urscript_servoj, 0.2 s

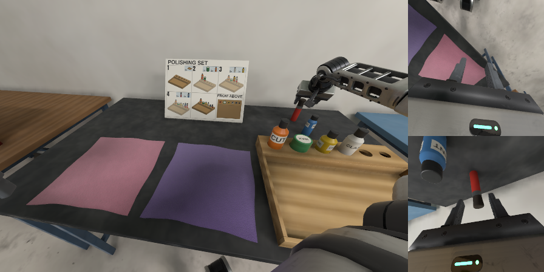R joints 110 84 -109 71 -113 62 -138, 459 -697 122, 40 -47 -79, 76 65 0, 56. L joints 114 59 -89 119 112 -103 62, 349 230 201, 0 0 -100, 0 100 0, 44. Torso joints 313. Base. Head -24 39. Camera 118 -35 398, 71 -32 -63, -41 -91 0
servoj([1.9227, 1.4618, -1.9051, 1.2403, -1.9670, 1.0777, -2.4074]) # right
rq_move(126) # right
servoj([1.9959, 1.0351, -1.5478, 2.0756, 1.9565, -1.8020, 1.0856]) # left
rq_move(153) # left
set_torso([0.313])
set_base([0.000, 0.000, 0.0000])
set_head([-0.4249, 0.6819])

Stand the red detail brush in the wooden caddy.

servoj([1.8889, 1.4337, -1.9164, 1.1835, -1.9398, 1.0292, -2.4203]) # right
set_head([-0.4228, 0.6811])
